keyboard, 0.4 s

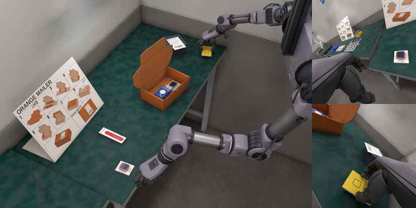R 304 1285 1744, -3 100 1, -99 -3 15, 41, tips 15 17 124, 23 72 125, 5 75 125, -12 42 56, -28 39 51. L -28 1212 784, 0 100 0, 94 0 35, 71, tips 15 -4 125, 24 -90 126, 5 -90 126, -11 -40 66, -27 -37 60. Base. Camera 2112, 0 71 70, 100 0 0

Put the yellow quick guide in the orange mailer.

R> r63 x15
